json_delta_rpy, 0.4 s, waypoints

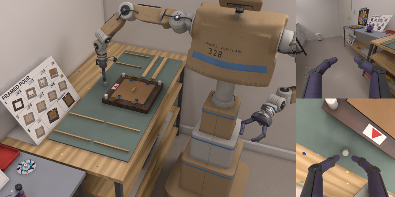R 73 -732 861, -1 0 -100, 82 57 -1, 30, tips 0 -23 146, 0 23 147. L 331 180 970, 90 -33 -27, -35 -94 0, 42, tips 0 30 146, 0 -29 147. Base. Camera 1419 191 1937, -72 -33 -61, -42 91 1

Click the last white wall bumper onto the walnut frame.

{"right": {"position": {"x": -2.3, "y": 2.3, "z": -26.6}, "rotation": {"roll": 0.0, "pitch": -0.5, "yaw": 0.0}, "thumb": {"thumb_x": 0.0, "thumb_y": 0.2, "thumb_z": 0.0}, "index": {"index_x": 0.0, "index_y": -0.7, "index_z": 0.1}}, "left": {"position": {"x": 0.2, "y": -0.3, "z": 0.0}, "rotation": {"roll": 0.0, "pitch": -0.1, "yaw": 0.0}, "thumb": {"thumb_x": 0.0, "thumb_y": 0.2, "thumb_z": -0.3}, "index": {"index_x": 0.0, "index_y": -0.6, "index_z": -0.2}}}
